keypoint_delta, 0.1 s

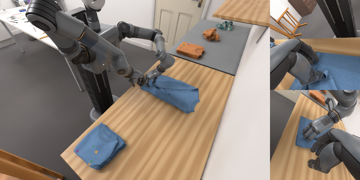R -9 601 615, -1 100 0, 83 1 56, 21, tips 17 28 123, 25 65 125, 6 65 125, -14 66 121. L 100 701 730, 0 100 1, 98 0 20, 27, tips 17 -25 123, 25 -68 124, 6 -69 124, -14 -68 121. Camera 733, -2 73 68, 100 3 0

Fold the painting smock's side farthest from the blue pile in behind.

R500500500496500498504500503t500499500i500500500m500500500r500500500 L497489500495501500504501501t500500500i500500500m500500500r500500500
